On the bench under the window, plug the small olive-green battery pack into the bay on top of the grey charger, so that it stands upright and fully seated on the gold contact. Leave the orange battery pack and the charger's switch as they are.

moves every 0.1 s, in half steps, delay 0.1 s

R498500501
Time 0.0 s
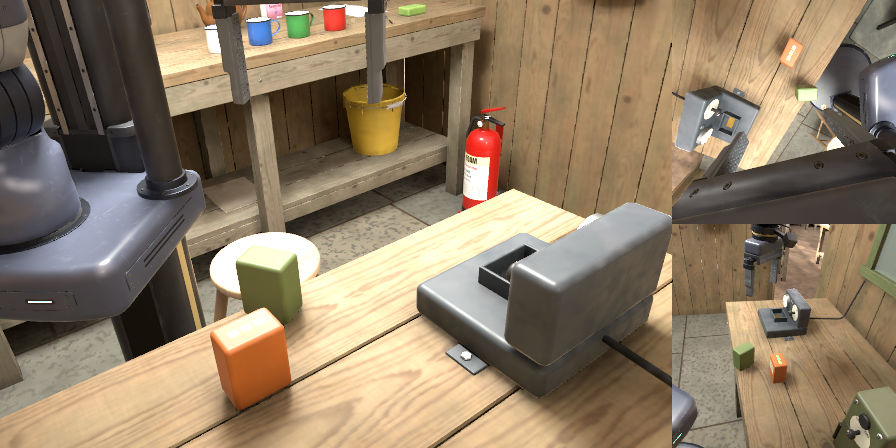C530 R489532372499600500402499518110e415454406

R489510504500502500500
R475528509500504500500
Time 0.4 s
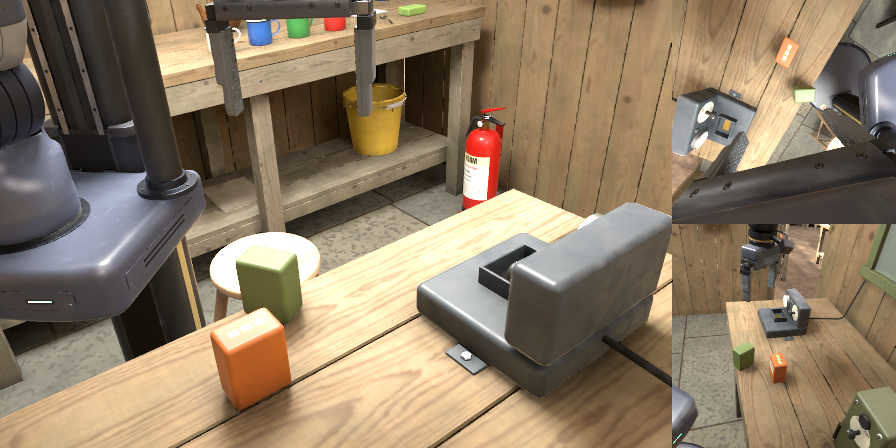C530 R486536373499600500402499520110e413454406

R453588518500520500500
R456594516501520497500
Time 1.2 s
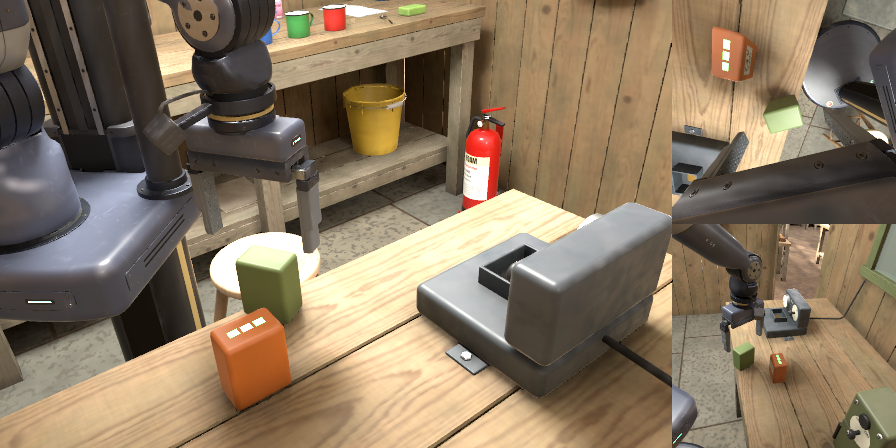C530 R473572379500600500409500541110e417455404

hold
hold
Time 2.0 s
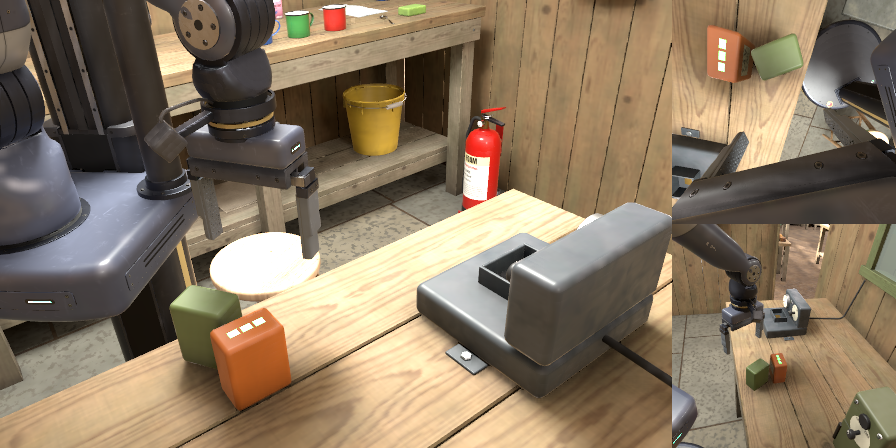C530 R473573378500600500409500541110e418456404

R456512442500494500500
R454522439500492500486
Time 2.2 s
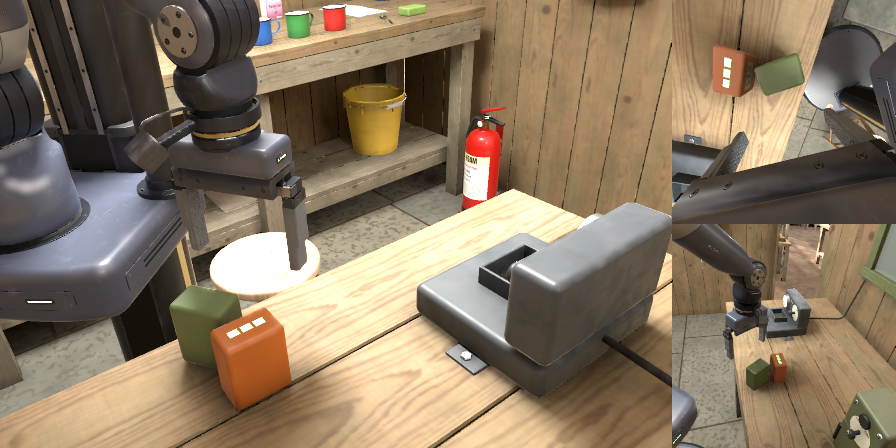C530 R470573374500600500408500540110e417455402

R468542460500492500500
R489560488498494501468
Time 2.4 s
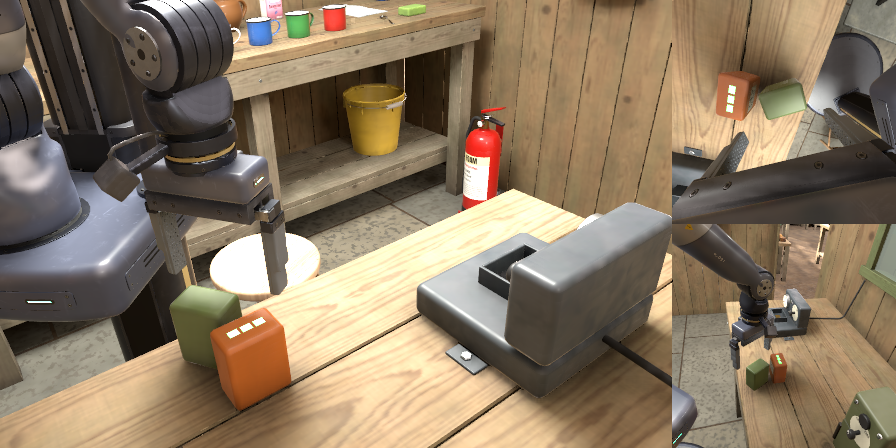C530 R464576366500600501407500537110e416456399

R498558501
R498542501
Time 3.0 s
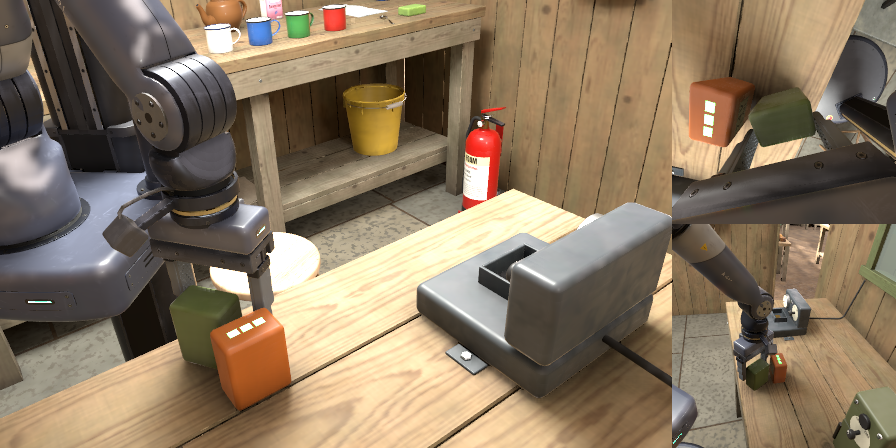C530 R464587366499600500406499535078e424460393

R500500500499500498460
R498500501500500500460
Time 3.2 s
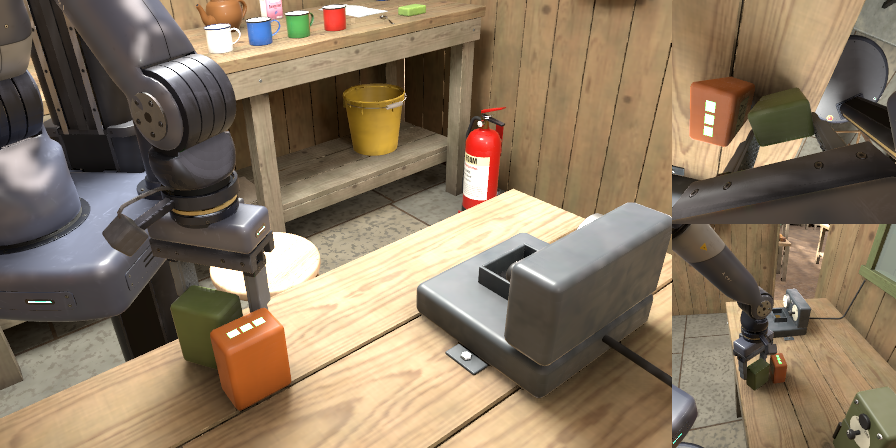C530 R464587366500600500406500535065e423460394

R497500499500500500460
R497500499500500500490
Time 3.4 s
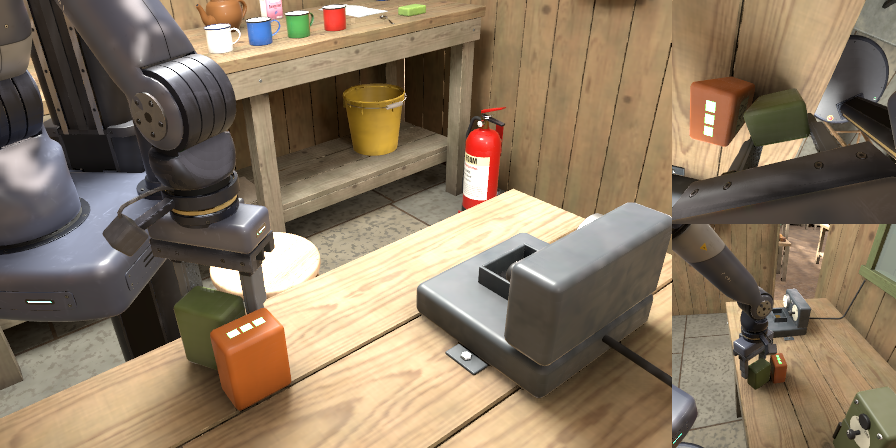C530 R464587366500600500406500535060e423460394

R498500501500500500490
R498500501500500500490
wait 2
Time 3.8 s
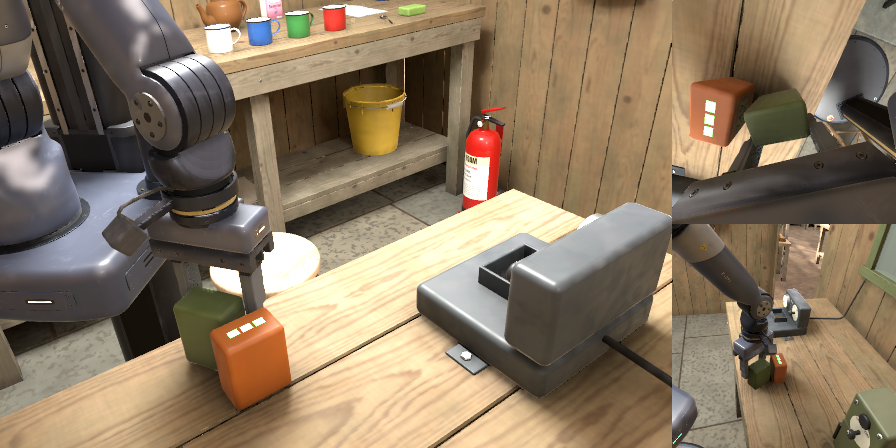C530 R464587366500600500406500535060e423460394

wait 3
R491480505
R484458512
R487432519500494500500
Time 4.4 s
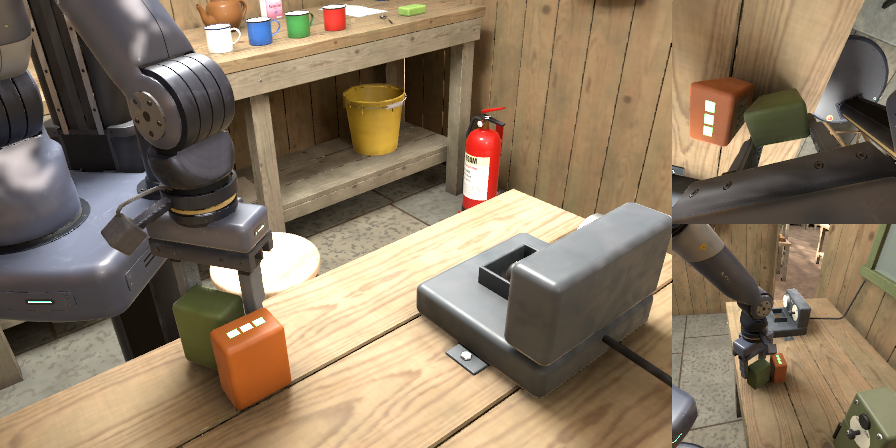C530 R463586366500600500406500535060e422459394

R503416526500486500500
R534414527500474500500
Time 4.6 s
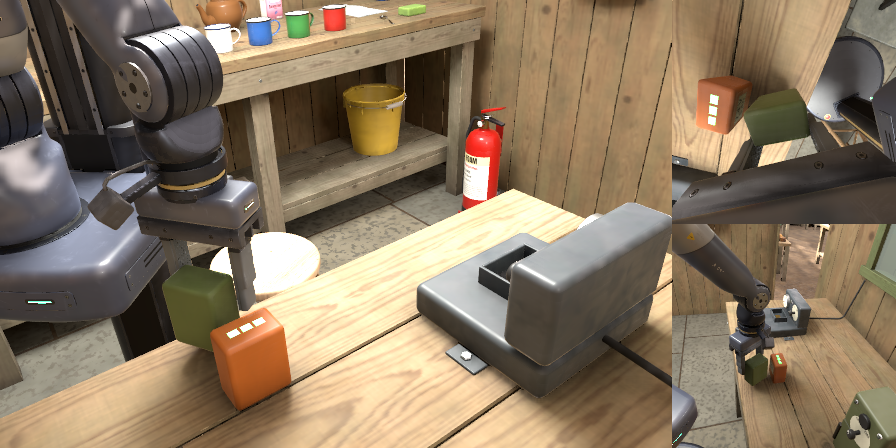C530 R462580368500600500406500534060e417456398

R559426527500464500500
R579442522500460500500
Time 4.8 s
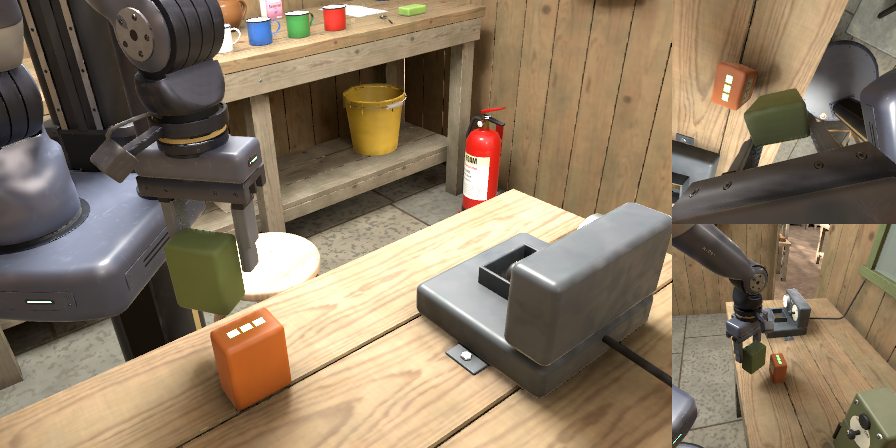C530 R465570371500600500403500525060e412454403

R589454519502460499500
R595466518502460499500
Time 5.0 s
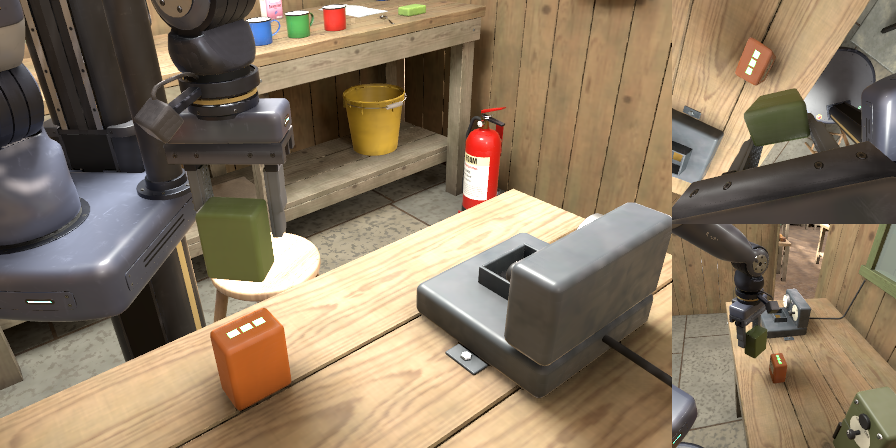C530 R473564374500600500401500510060e414454404

R596474515500460500500
R596478512499460498500
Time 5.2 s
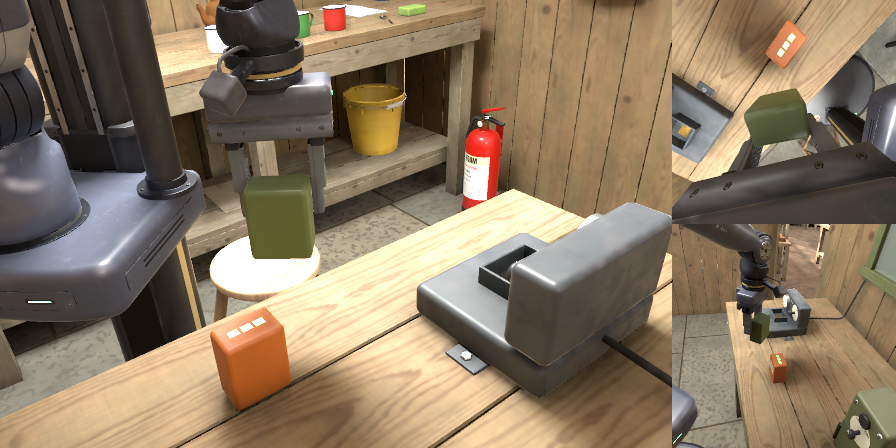C530 R484560375500600500400500495060e419456404

R600482510499460498500
R602490509499460498500
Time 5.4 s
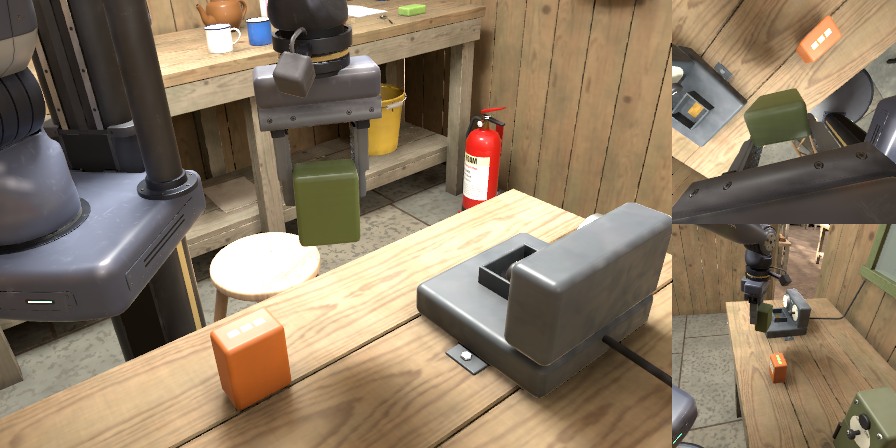C530 R494558377499600500402500481060e425459403

R599496509500460500500
R598498507500462500500
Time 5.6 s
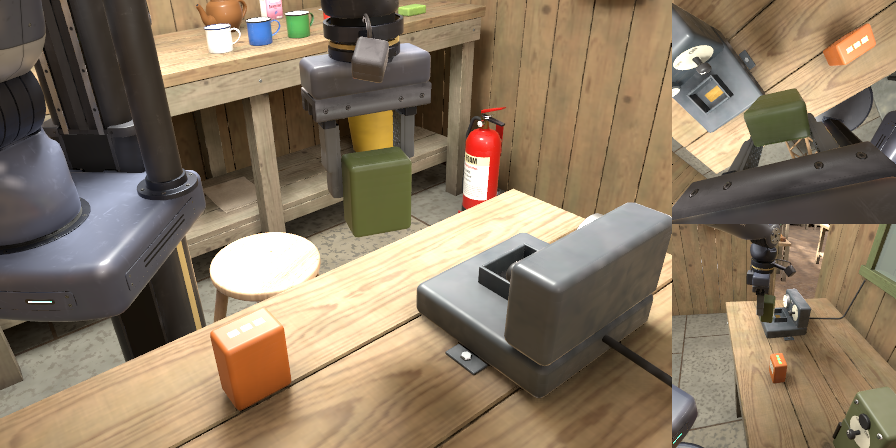C530 R506557378500600500406499466060e433463403

R599502504499466498500
R596508499501478497500
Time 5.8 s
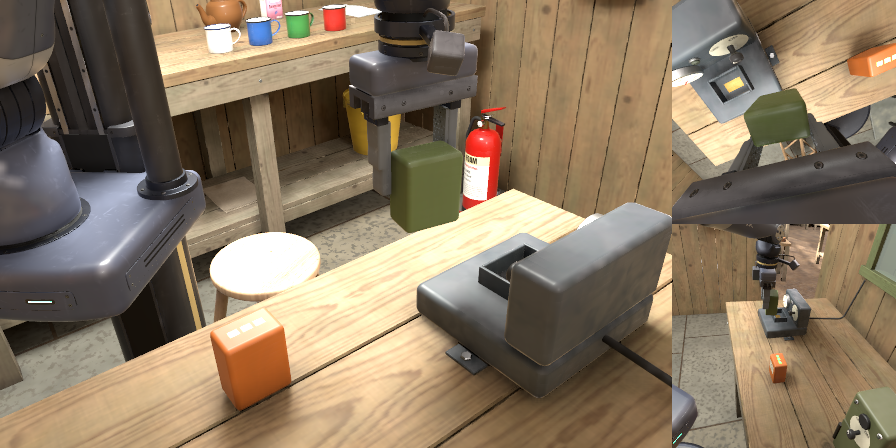C530 R514557378499600500411499455060e441469402

R589512498501488497500
R567514497
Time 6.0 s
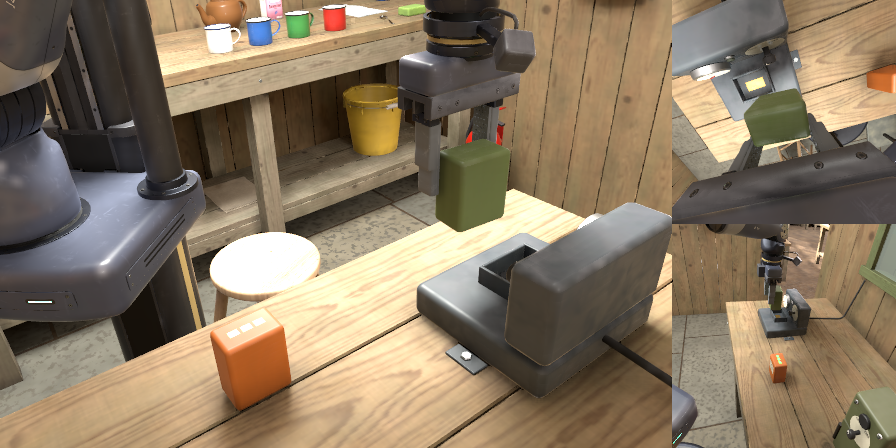C530 R527558379499600500417499444060e449476401

R545510498
R521506497
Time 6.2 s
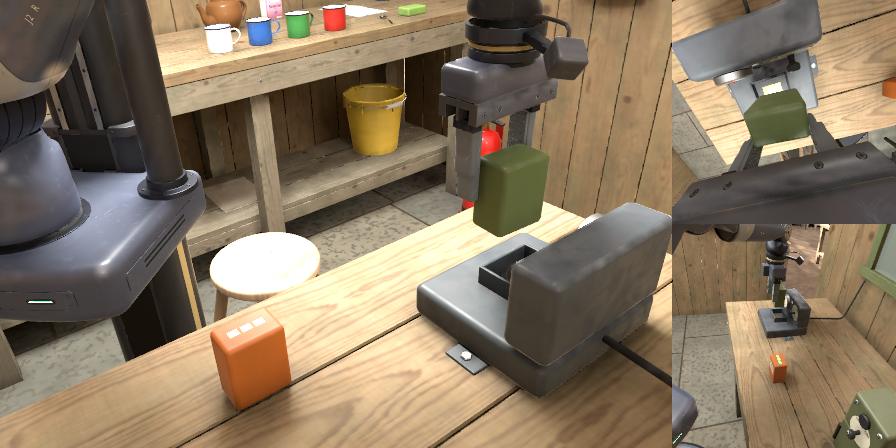C530 R535560378499600500418500443060e456483400

R506504499
hold
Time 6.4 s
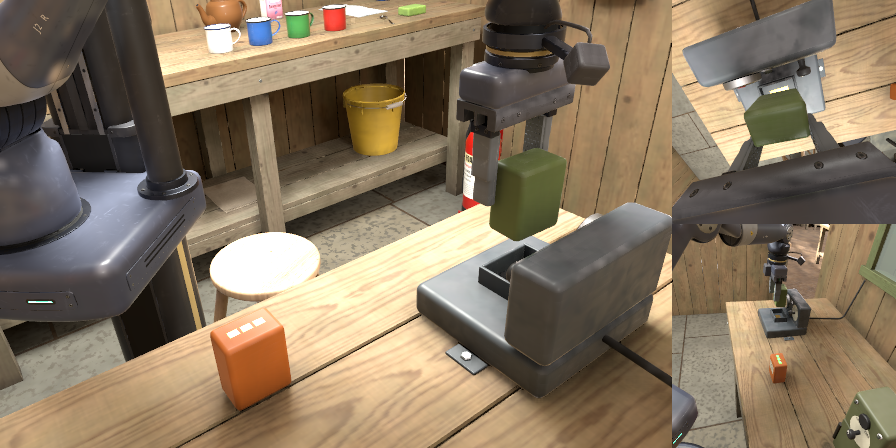C530 R538561378500600500418500443060e458486400

hold
R497498499
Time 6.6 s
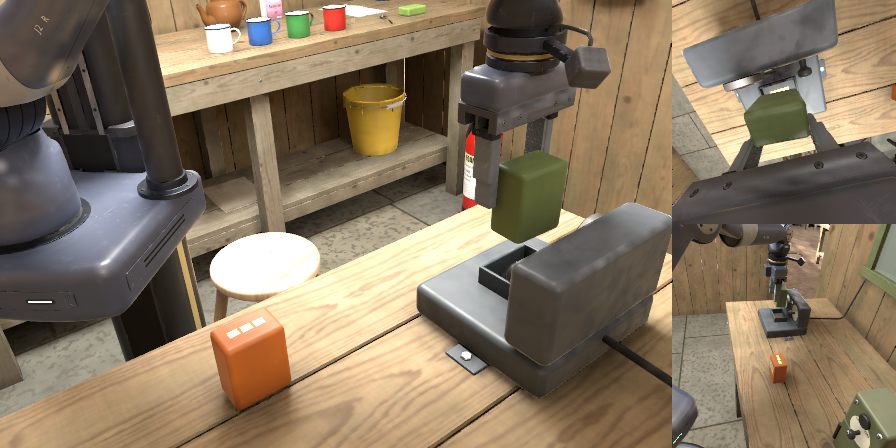C530 R538561378500600500418500443060e458486399

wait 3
R499514498
R501532497
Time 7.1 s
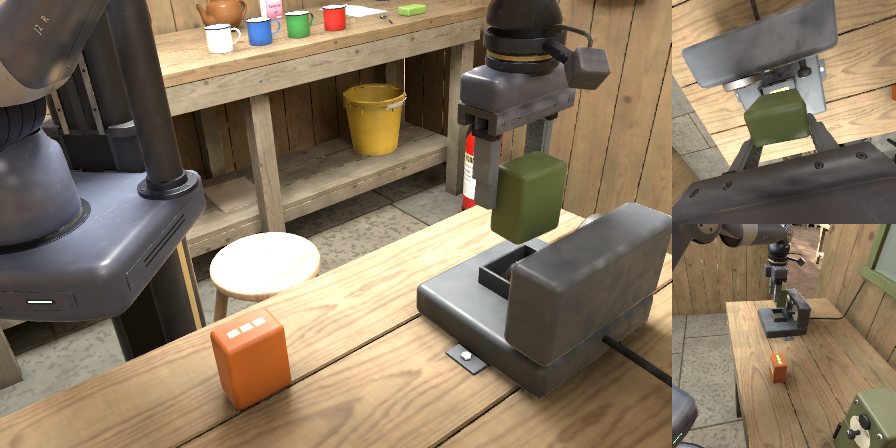C530 R538561378500600500418500443060e458486399

R501540497
R499536498
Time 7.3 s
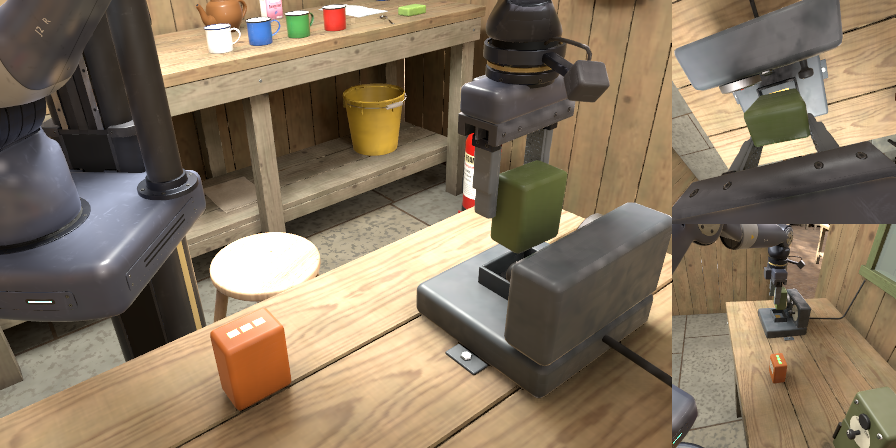C530 R539564378500600500418500443060e459488399

R497532499
R497526499
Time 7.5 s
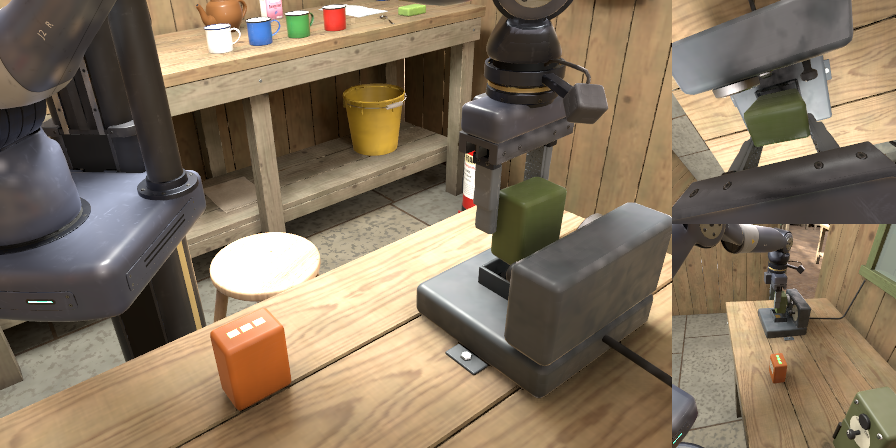C530 R539569378500600500418500443060e460489399

R497522499
R498522501
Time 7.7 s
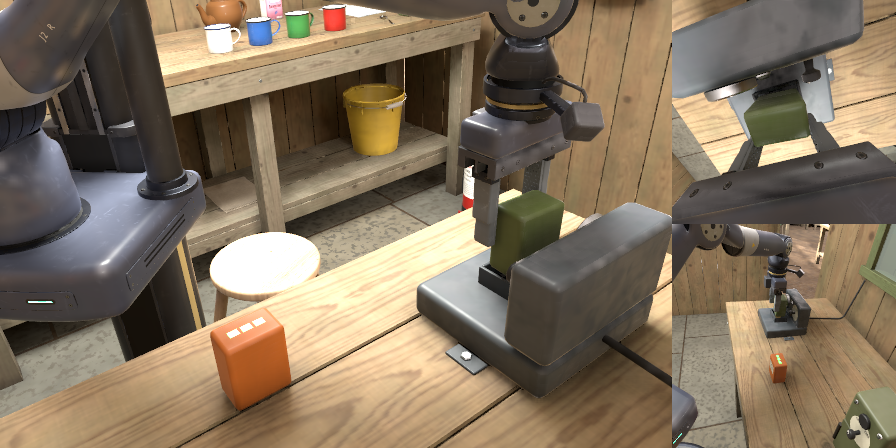C530 R539572377500600500418500443060e461490399

R498522501
R498520501
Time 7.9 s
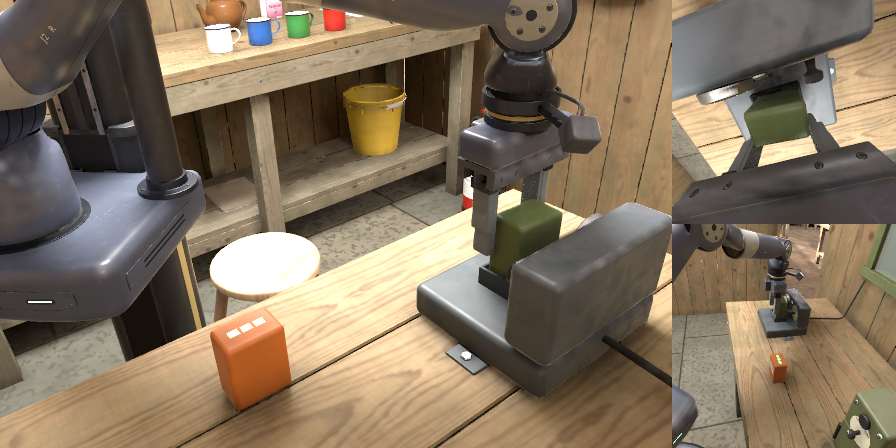C530 R539575377500600500418500443060e461491398

R497510499
R497506499500498500500
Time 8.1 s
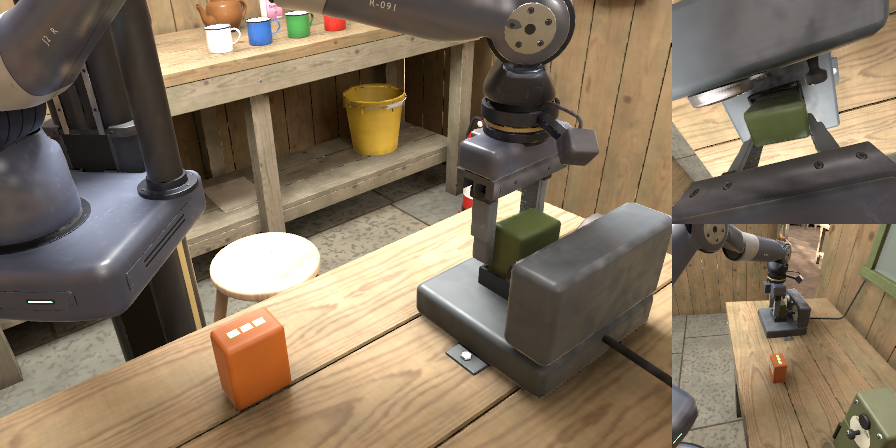C530 R539577378500600500418500443060e461492398

hold
hold
